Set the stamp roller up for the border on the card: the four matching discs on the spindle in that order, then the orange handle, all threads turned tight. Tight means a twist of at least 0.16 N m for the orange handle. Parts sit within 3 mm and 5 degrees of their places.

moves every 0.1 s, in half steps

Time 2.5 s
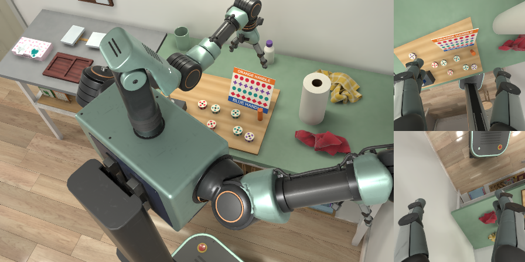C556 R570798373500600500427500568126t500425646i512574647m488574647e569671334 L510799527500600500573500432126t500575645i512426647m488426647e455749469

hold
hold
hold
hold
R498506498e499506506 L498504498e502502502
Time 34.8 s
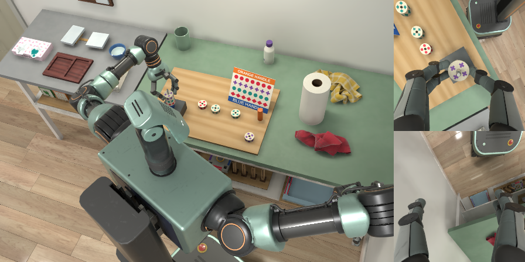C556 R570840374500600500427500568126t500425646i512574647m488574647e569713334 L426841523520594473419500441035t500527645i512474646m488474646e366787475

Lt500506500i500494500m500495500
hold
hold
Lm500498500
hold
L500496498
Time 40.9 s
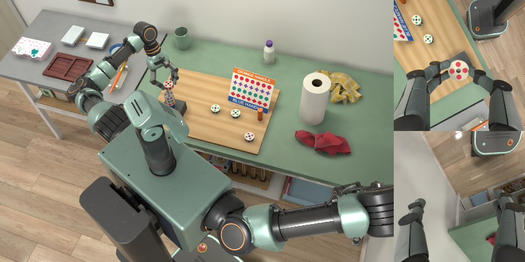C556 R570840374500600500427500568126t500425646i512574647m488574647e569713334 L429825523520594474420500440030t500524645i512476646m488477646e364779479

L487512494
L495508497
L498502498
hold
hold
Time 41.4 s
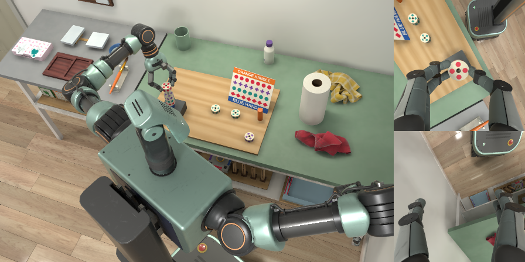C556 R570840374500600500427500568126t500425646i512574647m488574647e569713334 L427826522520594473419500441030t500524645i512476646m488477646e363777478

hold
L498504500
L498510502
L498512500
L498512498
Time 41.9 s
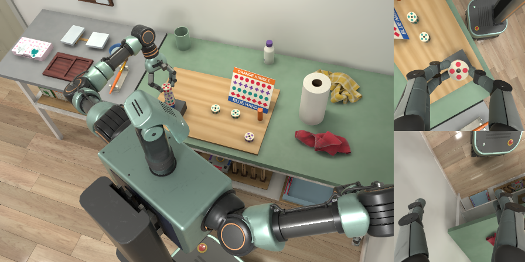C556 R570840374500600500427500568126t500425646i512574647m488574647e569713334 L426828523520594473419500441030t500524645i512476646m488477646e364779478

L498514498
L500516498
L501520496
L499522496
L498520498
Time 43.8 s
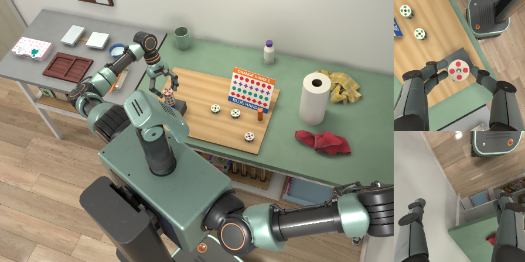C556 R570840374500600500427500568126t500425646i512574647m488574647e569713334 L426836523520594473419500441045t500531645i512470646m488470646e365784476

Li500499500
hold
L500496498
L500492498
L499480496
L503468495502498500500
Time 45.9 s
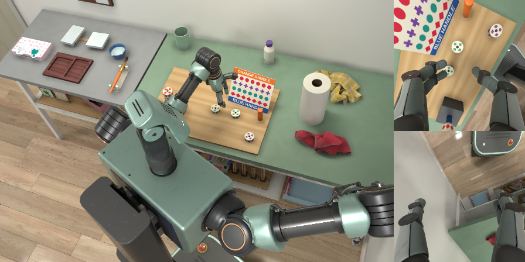C556 R570840374500600500427500568126t500425646i512574647m488574647e569713334 L485843513516599499500499400047t500533645i512469646m488469646e423815460

L579514489502464510500
L579512489500464510500
L581510486498464511500
L581508484498464511500
L576510483498466509500
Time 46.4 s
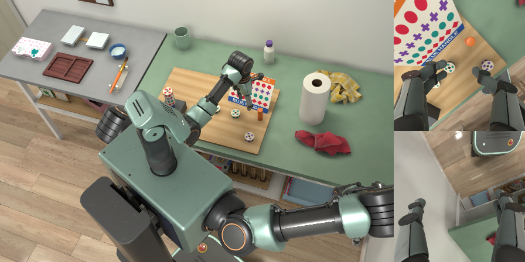C556 R570841373500600500427500568126t500425646i512574647m488574647e569713334 L507846510505600501533500405047t500533645i512469646m488469646e448809454

L572512484498468509500
L564516485498470509500
L543518492499480504500
L520518496500490502500
L506514497500496500500
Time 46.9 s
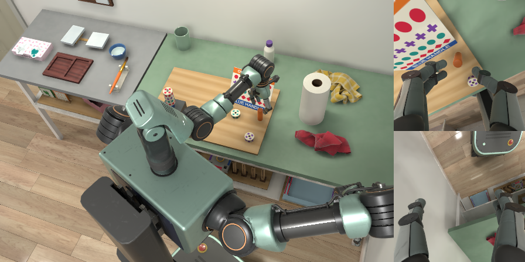C556 R570841373500600500427500568126t500425646i512574647m488574647e569713334 L520851507499600500550501413047t500533645i512469646m488469646e460799455

L498506498
hold
hold
L498498500
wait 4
L496498501
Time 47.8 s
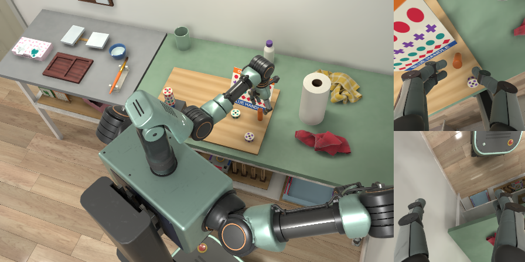C556 R570841373500600500427500568126t500425646i512574647m488574647e569713334 L520852507499600500550501413047t500533645i512469646m488469646e460799455

L494498501
hold
hold
hold
L496518501t500499500i500501500m500501500
L494538501t500493499i500505499m500505499
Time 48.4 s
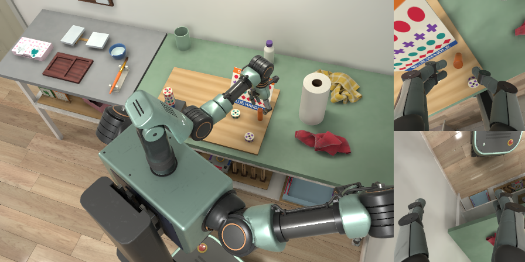C556 R570841373500600500427500568126t500425646i512574647m488574647e569713334 L520852507500600500550501413047t500533645i512469646m488469646e459799455

L494548499t500499500i500501500m500501500
L498546500500500498500t500493499i500506499m500506499
L498538500t500500501i500500501m500501501
L498522500t500495500i500503500m500503500
L496510499t500502501i500499501m500499501
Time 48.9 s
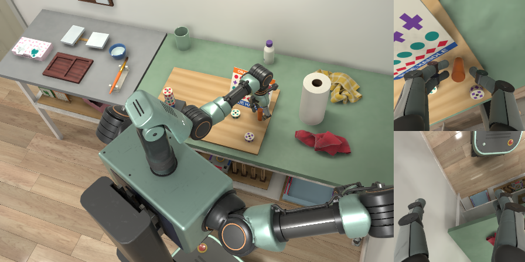C556 R570841374500600500427500568126t500425646i512574647m488574647e569713334 L519864508500600500550500413037t500527645i512473646m488473646e459799456

hold
hold
hold
Lt500496500i500505500m500504500
Lt500488500i500512500m500512500
Lt500488500i500512500m500512500
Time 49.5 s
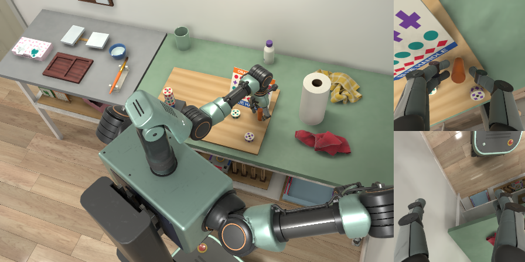C556 R570841373500600500427500568126t500425646i512574647m488574647e569713334 L519865507500600500550500413031t500524646i512476647m488476647e459800456

Lt500489500i500511500m500512500
Lt500495499i500504499m500504499
Lt500491496i500508497m500506497
Lt500486494i500512495m500509496
Lt500487494
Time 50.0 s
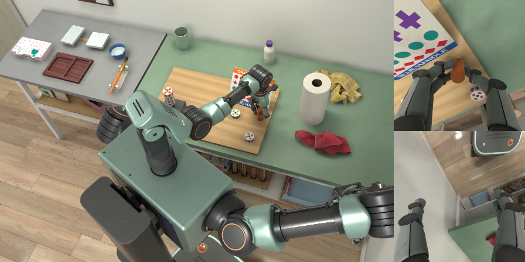C556 R570841373500600500427500568126t500425646i512574647m488574647e569713334 L519865507500600500550500413013t500515645i512483647m488486645e459800456

L498496500t500490496m500507498
L494482501500498500500m500506498
L484468503500496500500
L457464508500488500500
L430466518500480500500
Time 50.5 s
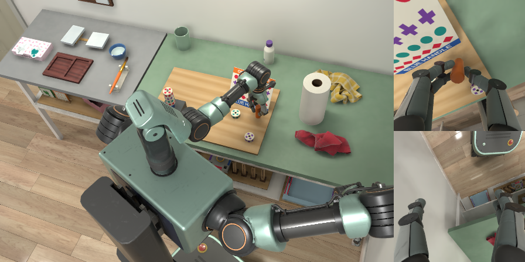C556 R570841373500600500427500568126t500425646i512574647m488574647e569713334 L515860509500600500554500416013t500515645i512484647m488487646e456802455

L407470524500474500500t500489496i500512496m500507498
L394474531500470500500t500487495i500514495m500508497
L393478535500470500500t500486494i500515494m500509497
L393480537500468500500t500487495i500513495m500508497
L393478539498470500500t500489496i500512496m500506498
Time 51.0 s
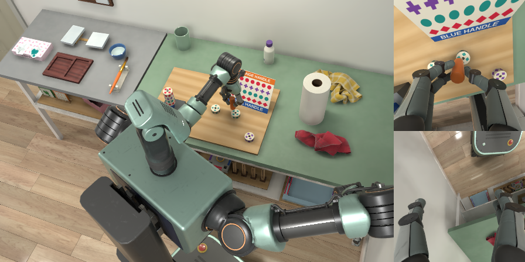C556 R570840374500600500427500568126t500425646i512574647m488574647e569713334 L489853517500600501574500433012t500515645i512484647m488487646e437812459

L396476541498470500500t500490496i500511496m500505498
L397472546500470500500
L399470548500470500500
L399468548500470500500
L401464546500470500500
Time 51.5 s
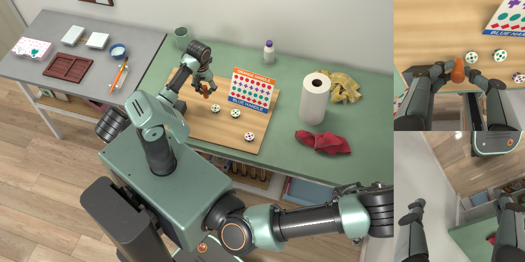C556 R570840374500600500427500568126t500425646i512574647m488574647e569713334 L462846529500600500590500456013t500515645i512484647m488487646e413810470

L402458543500468500500
L406454539498466502500
L412448527498464500500
L421446513500462500500
L434444494500462500500
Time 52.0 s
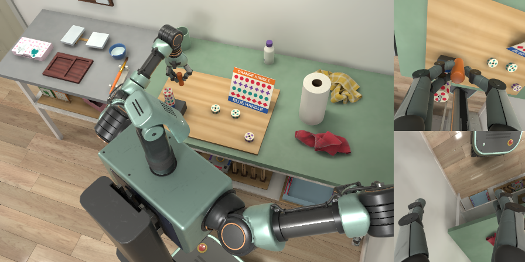C556 R570840374500600500427500568126t500425646i512574647m488574647e569713334 L440835538500600500599500483013t500515645i512484647m488487646e390799478

L449446477500464500500
L457446459500462500500
L469450447500462500500t500489495i500512495m500506498
L479458443500464500500t500487495i500514495m500507498
L485468446500470500500t500485494i500515494m500508497
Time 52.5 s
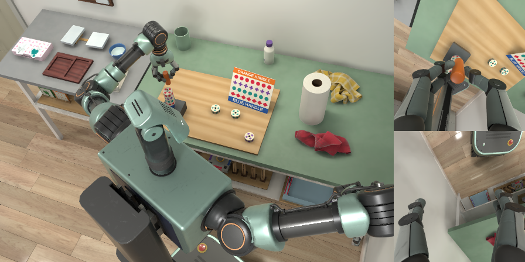C556 R570840374500600500427500568126t500425646i512574647m488574647e569713334 L428822530500600501598500517013t500515645i512484647m488487646e369783479

L492488459498480500500t500485493m500509497
L497504476498490500500i500516494
L500508492498496498500t500488495i500514495m500507498
L500504498t500490496i500512495m500505498
hold
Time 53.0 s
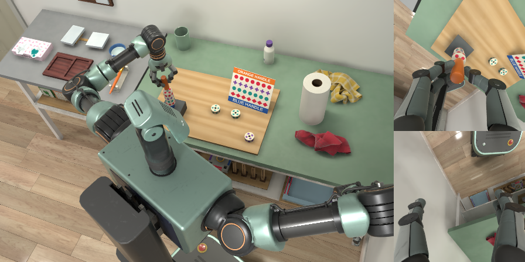C556 R570840374500600500427500568126t500425646i512574647m488574647e569713334 L427821523500600500595500530012t500515645i512484647m488487646e363777478

hold
Li500512496
hold
hold
hold
hold
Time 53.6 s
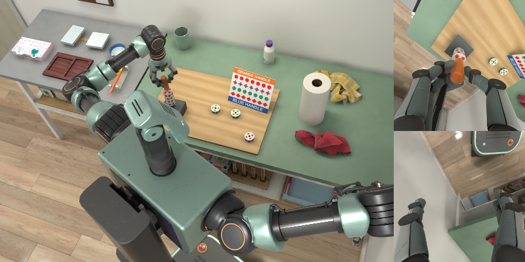C556 R570840374500600500427500568126t500425646i512574647m488574647e569713334 L427821523500600500595500530013t500515645i512484647m488487646e363777478

L499498496
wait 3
L497504496
L497508496
L497510496502500500500
L497510496
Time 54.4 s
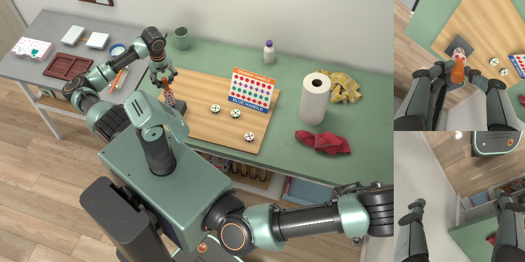C556 R570840374500600500427500568126t500425646i512574647m488574647e569713334 L427823522500600500595500530013t500515645i512484647m488487646e362777478

L498510498
L498510498
Li500513495
Lt500488495i500514495m500507498
Lt500486494i500515494m500508498
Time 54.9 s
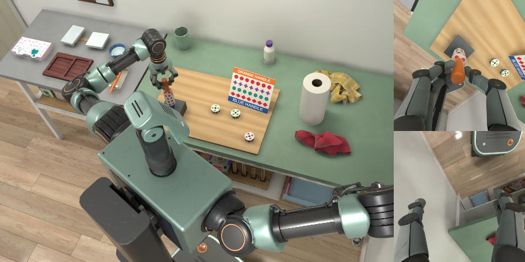C556 R570840373500600500427500568126t500425646i512574647m488574647e569713334 L427824522500600501595500530012t500515645i512484646m488487646e362778477

L498506498t500485493i500516494m500508497
L498506498498508500500t500484493
L500506498498546500500m500509497
L499506496500588500500i500516493
L497506496500610500500
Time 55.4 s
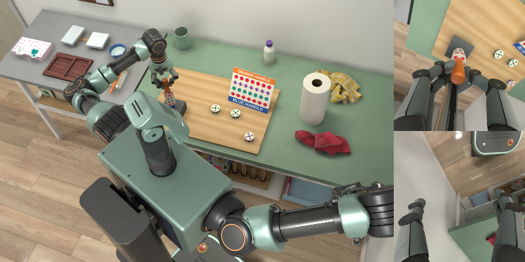C556 R570841373500600500427500568126t500425646i512574647m488574647e569713334 L428824522500600500600500498012t500515645i512484646m488488645e363779477

L495506497500614500500
L495506497500616500500
L495506497498618500500
L498506498498614500500
L498506498500612500500
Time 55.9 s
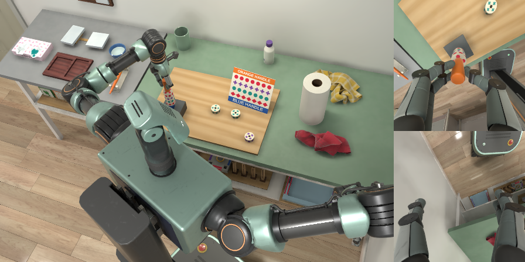C556 R570840373500600500427500568126t500425646i512574647m488574647e569713334 L427824522500600500548501412012t500515645i512484646m488488646e362778477

L496506499500614500500
L495506497498618500500
L496506499498616500500
L496506499498614500500
L496506499498614500500
